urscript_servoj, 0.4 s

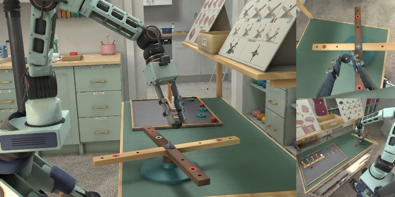R joints 72 26 65 112 -64 52 -92, 496 -263 895, 24 -44 -87, -88 -47 0, 33. Torso joints 200. Base. Camera 336 -1324 1204, 7 97 -22, 100 -8 -4
servoj([1.2537, 0.4608, 1.1298, 1.9561, -1.1091, 0.9146, -1.6062])
rq_move(195)
set_torso([0.200])
set_base([0.000, 0.000, 0.0000])

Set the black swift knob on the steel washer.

servoj([1.4094, 0.4679, 1.1123, 1.9701, -1.1233, 0.8213, -1.7327])
rq_move(217)
set_base([0.000, 0.000, -0.0002])
